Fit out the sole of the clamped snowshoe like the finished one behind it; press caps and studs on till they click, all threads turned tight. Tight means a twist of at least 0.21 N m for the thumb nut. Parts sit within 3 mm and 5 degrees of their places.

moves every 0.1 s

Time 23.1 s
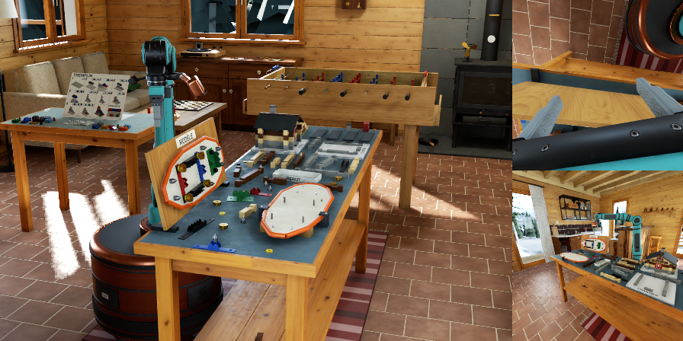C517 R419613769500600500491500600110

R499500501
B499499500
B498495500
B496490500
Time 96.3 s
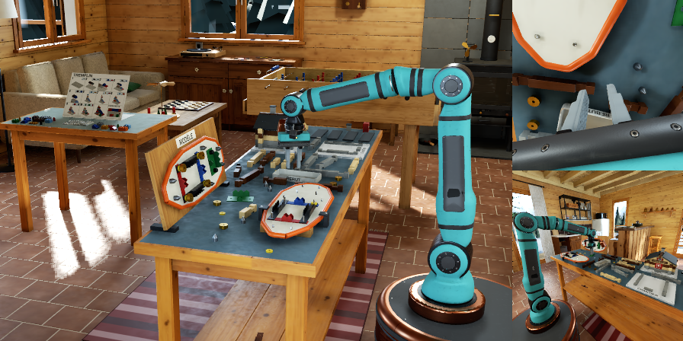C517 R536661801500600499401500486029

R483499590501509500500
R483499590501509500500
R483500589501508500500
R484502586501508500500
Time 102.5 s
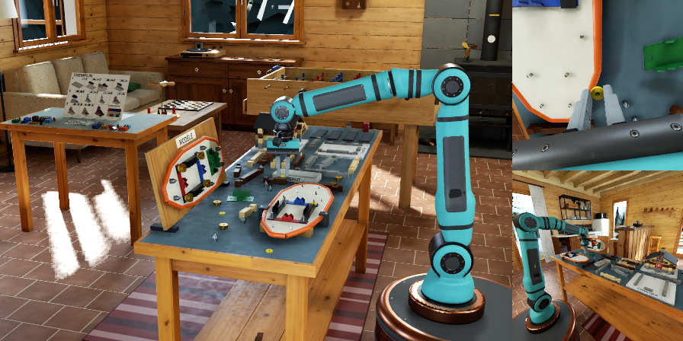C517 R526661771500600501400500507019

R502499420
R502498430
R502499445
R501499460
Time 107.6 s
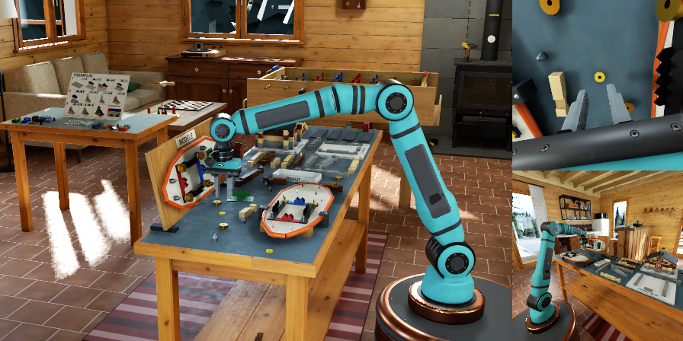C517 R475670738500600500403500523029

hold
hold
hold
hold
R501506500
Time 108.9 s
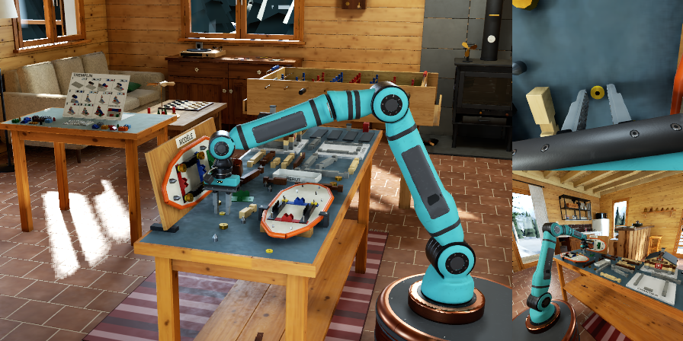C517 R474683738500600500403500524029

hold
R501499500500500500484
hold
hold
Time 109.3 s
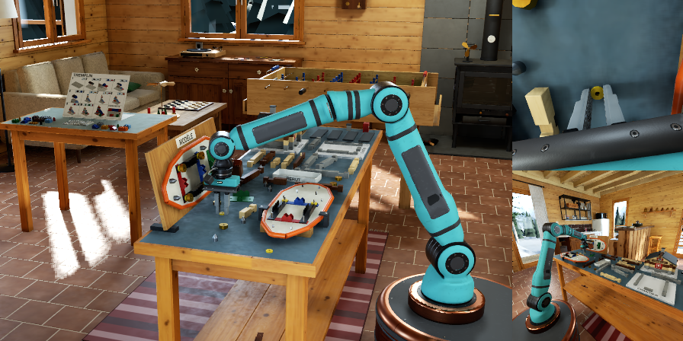C517 R474683738500600500403500524018

hold
hold
R501499500500500500494
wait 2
R501487500
R501474499
R504459497
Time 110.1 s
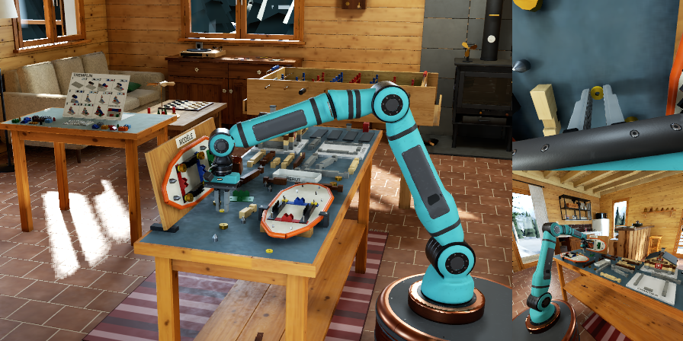C517 R474679738500600500403500525018

R508451493500498500500
R515452488500490500500
R522458482500480500500
R531469474500467500500
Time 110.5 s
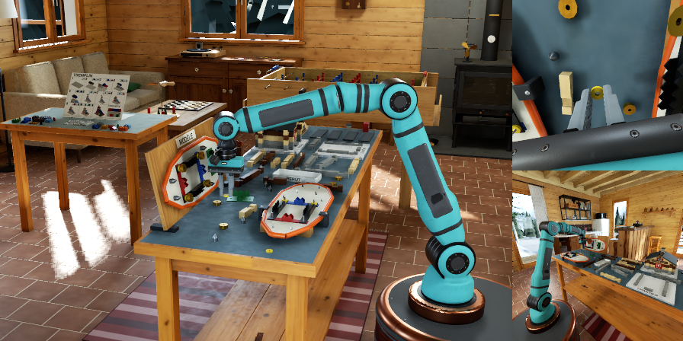C517 R479665734500600500401500512018

R540479466500458500500
R548488460500449500500
R553494456500443500500
R555497454500439500500
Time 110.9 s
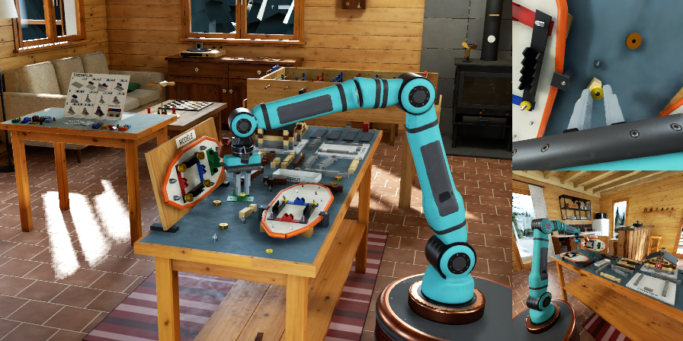C517 R494661721500600501410500457018

R554498454499439500500
R551498457499444500500
R546499462499453500500
R537499471500465500500
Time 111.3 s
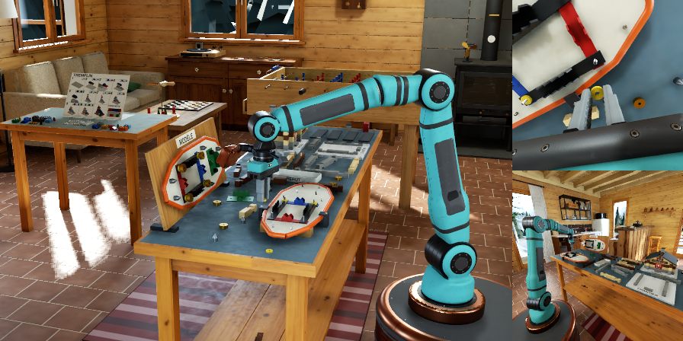C517 R508661709500600500446500416018

R527499478500475500500
R516499487
R508499494
R503499498499498499500
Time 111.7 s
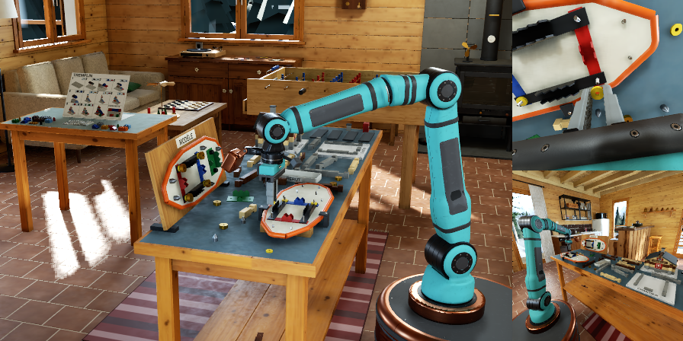C517 R515661703500600500465500406018

hold
hold
R501499501500500500500
R501503501
R501509501
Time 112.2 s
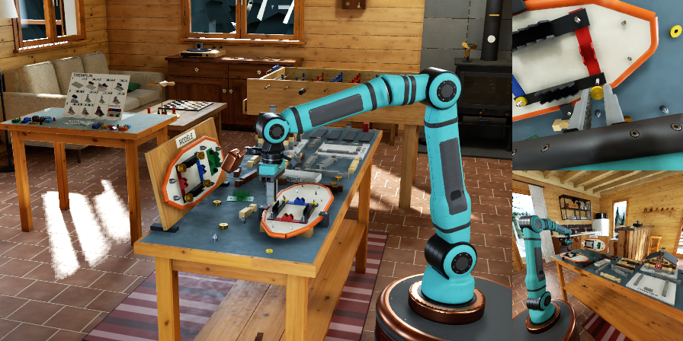C517 R515661703500600500466500406018

R501516500
R500520500
R500518500
R501513501
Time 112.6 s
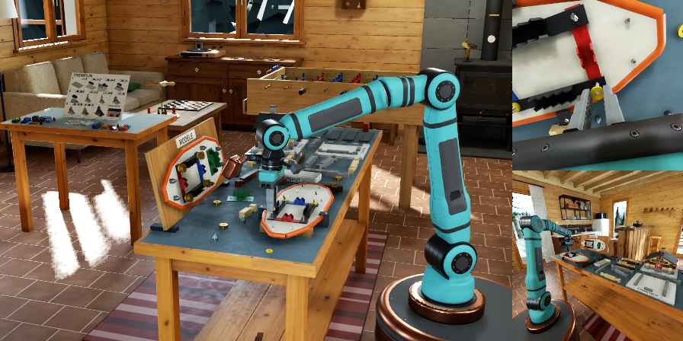C517 R515666703500600500466500406018

R501509501
R501508501
R501509500
R501510500
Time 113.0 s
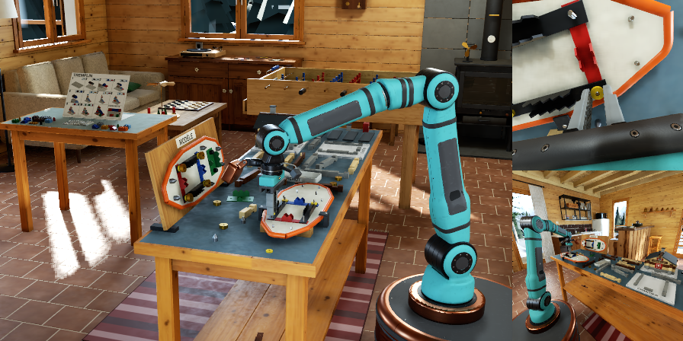C517 R515670703500600500466500406018

R501508500
hold
hold
hold
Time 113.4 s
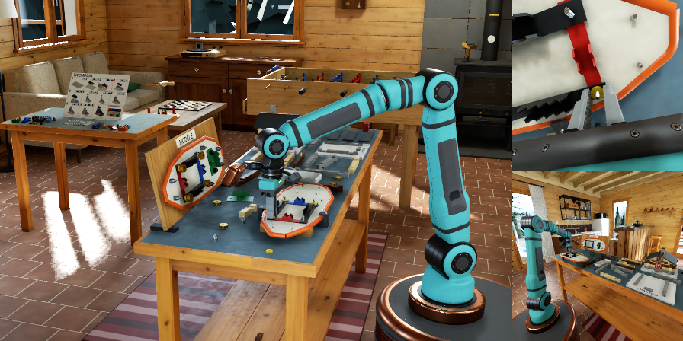C517 R515673703500600500466500406018

hold
R501499501500500500510
hold
hold
hold
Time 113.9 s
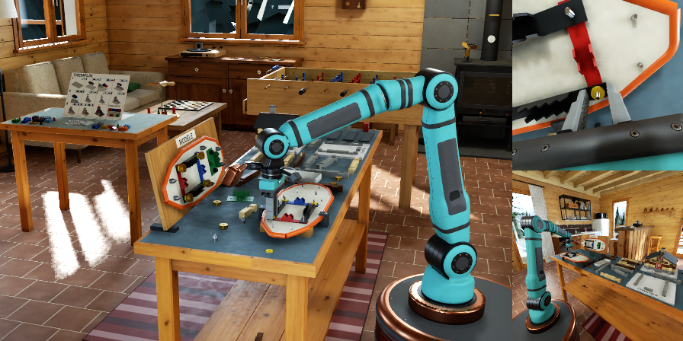C517 R515673703500600500466500406028

R501492500
R500480499
R500471492500498500500
R499468479500495501500
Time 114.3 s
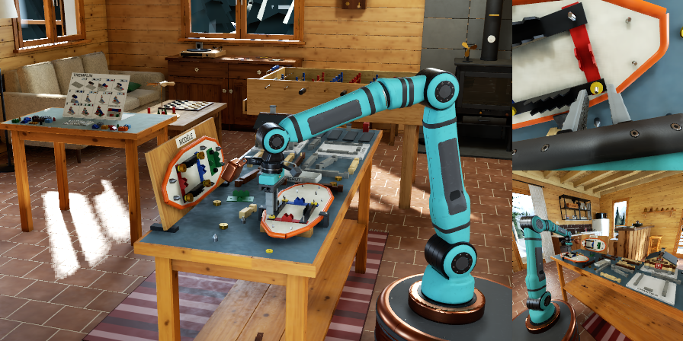C517 R515667702500600500467500406028

R498473459500490500500
R497482439500485500500
R496491425500481500500
R496498419500480500500
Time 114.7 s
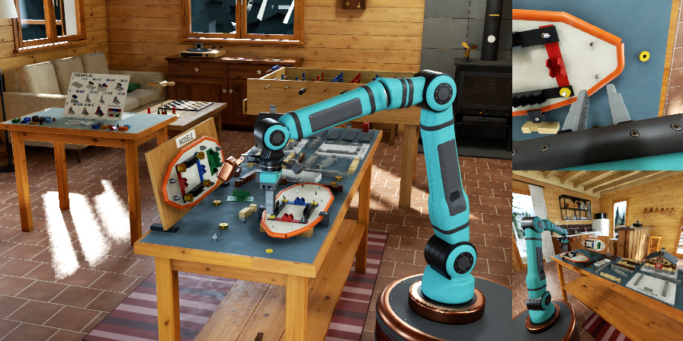C517 R514662683500600501483501401028

R497507425500481500500
R498517437499483500500
R498524455499486500500
R499527473499490500500
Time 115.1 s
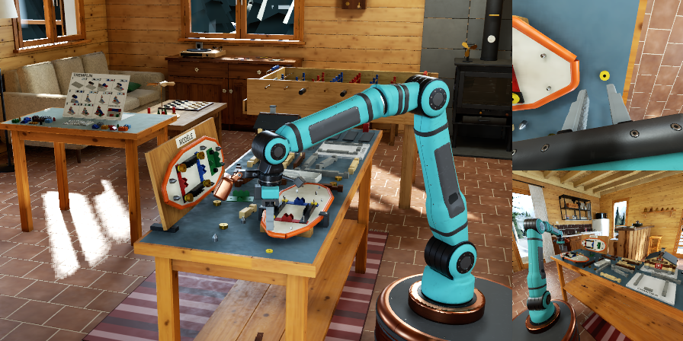C517 R513667664500600501501501400028

R500522487499494500500
R501513496
hold
hold
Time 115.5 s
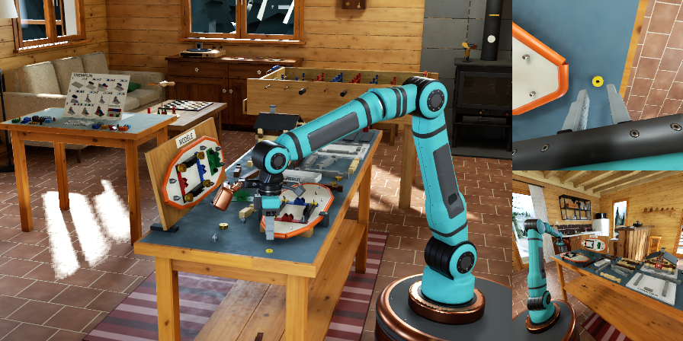C517 R513672661500600500505500400028

hold
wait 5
R501506501
R501513501
R501522501
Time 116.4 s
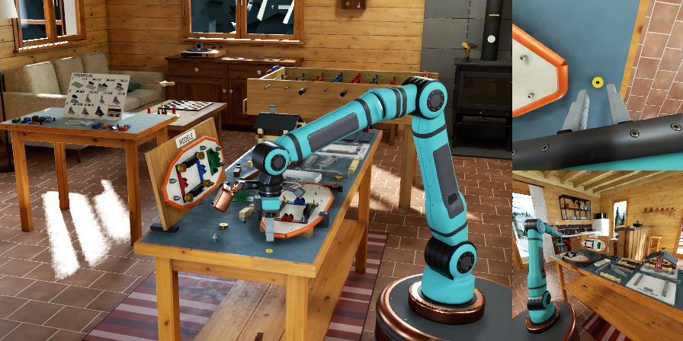C517 R513674661500600500505500400028

R500524501
R500523501
R501518501
R501511501
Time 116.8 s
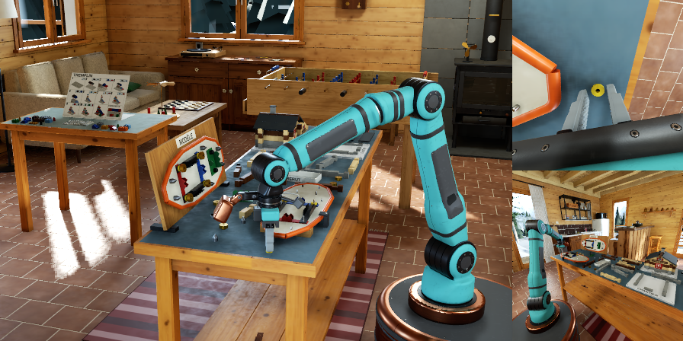C517 R513682661500600500505500400028

R501505501
hold
hold
R501499501500500500485
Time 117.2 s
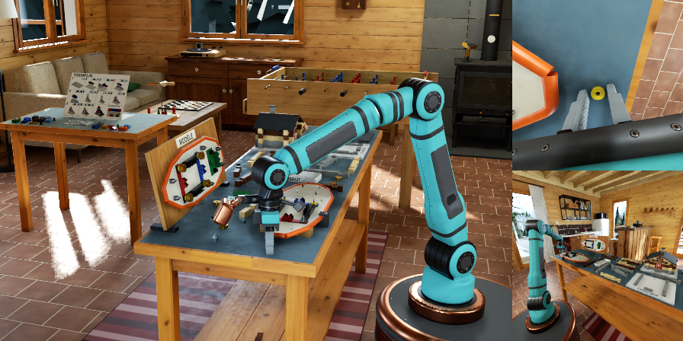C517 R513683661500600500505500400028

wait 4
R501499501500500500493
hold
hold
R501487501
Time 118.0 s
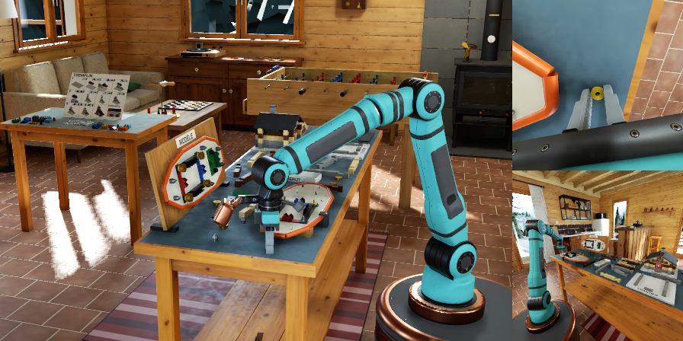C517 R513683661500600500505500400019

R501473502500499500500
R503458504500495500500
R507450509500490501500
R513452516500486500500
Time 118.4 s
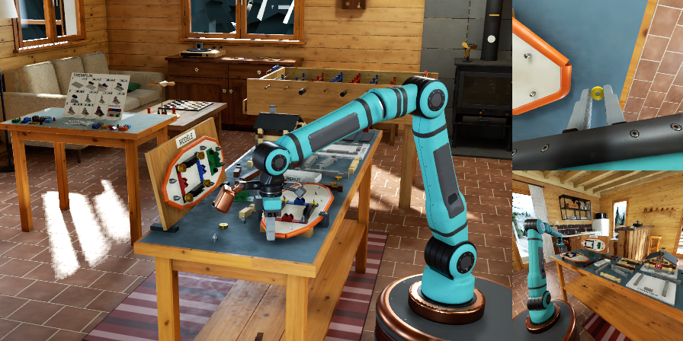C517 R514671663500600500511500401019

R519458524500484500500
R526469534500482500500
R532479543500480500500
R539488552500478500500
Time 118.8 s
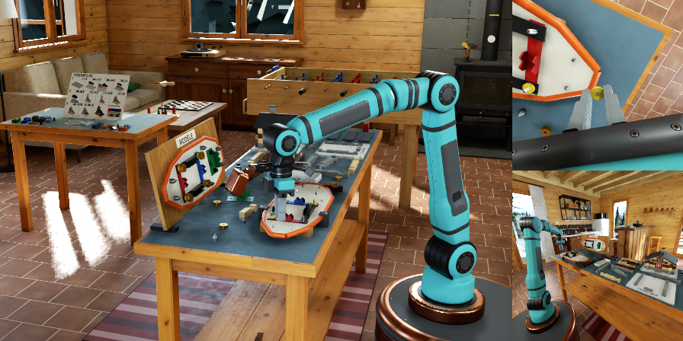C517 R520662671500600500529500404019

R543494557500476500500
R543497556500477500500
R539499550500480500500
R531499539500486500500
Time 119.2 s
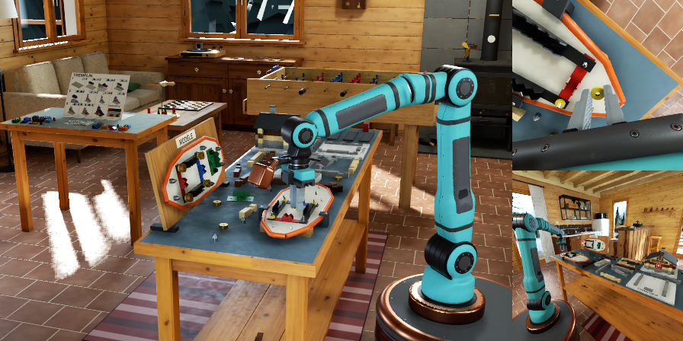C517 R535661691499600500554500416019

R523499529500490499500
R513499518
R507499509
hold
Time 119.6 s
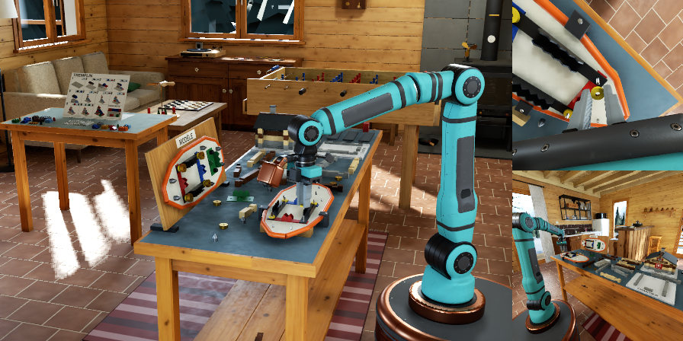C517 R539661696500600500559500419019

hold
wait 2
R501506500
R501513500
R501519500
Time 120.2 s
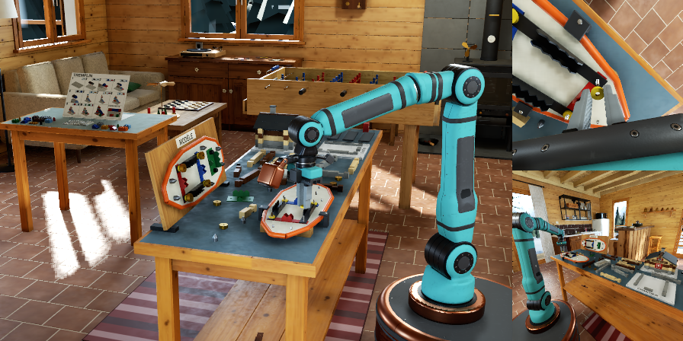C517 R539662696500600500559500419019

R501520501
R500516501
R501511501
R501509500
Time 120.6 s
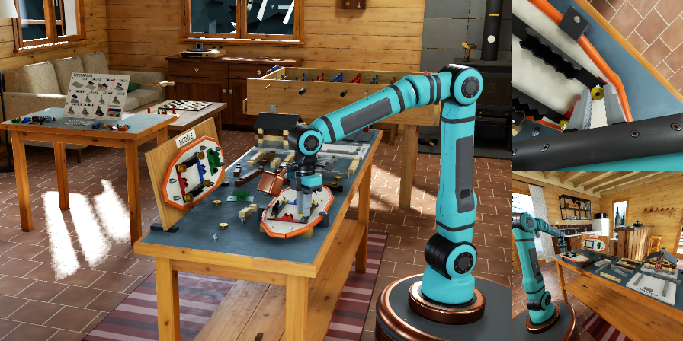C517 R539668696501600500559500419019

R501509500
R500510500
R500509501
R501506501
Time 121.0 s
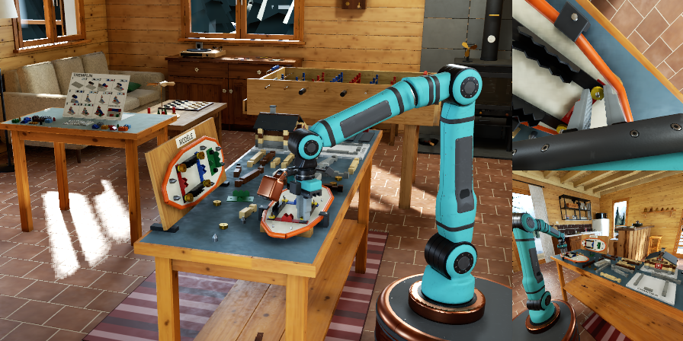C517 R539672696500600500559500419019

hold
hold
hold
hold
hold
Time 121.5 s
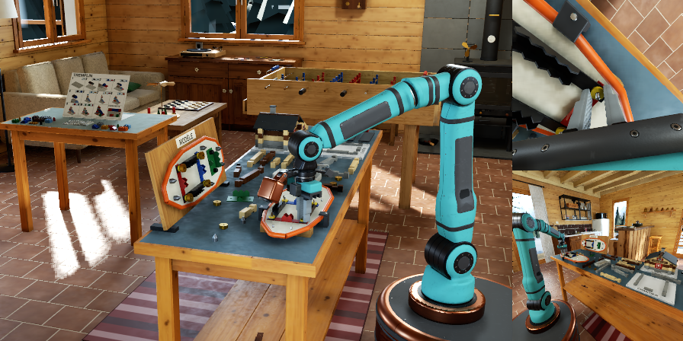C517 R539673696500600500559500419019

R500499500500500501510
R500499500500500501509
hold
hold
R501493501
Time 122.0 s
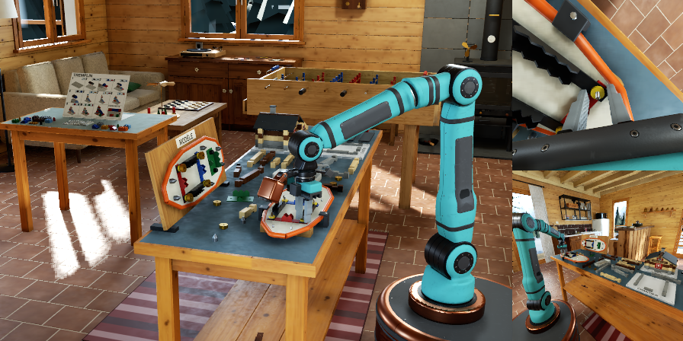C517 R539673696500600500559500419028

R501482501
R495473501500496500500
R485469503500490500500
R468473505500479500500
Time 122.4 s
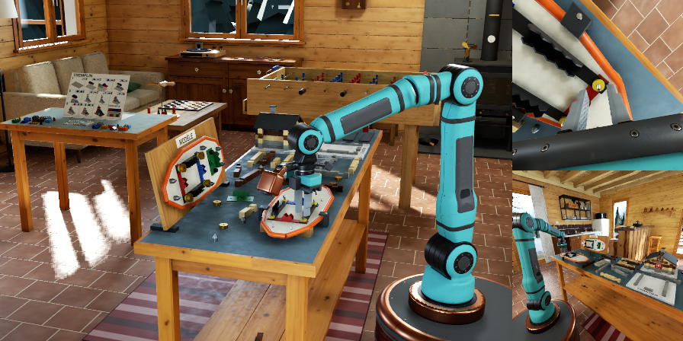C517 R538668696500600500561500420028

R450480508500467500500
R434488510500455500500
R424494511500446500500
R419497512500441500508
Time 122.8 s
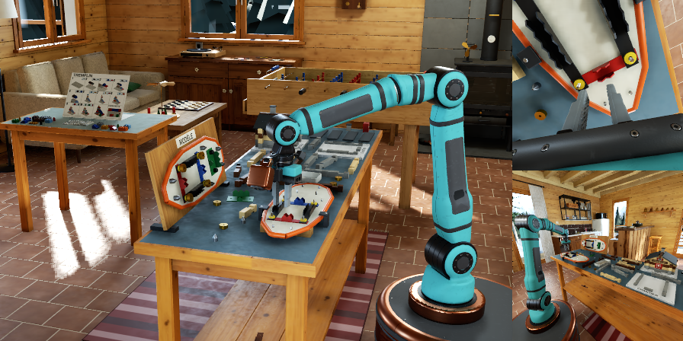C517 R522661699500600500585500448028

R418499513500438500500
R420501513500439500500
R425504512500443500500
R435510510500451501500
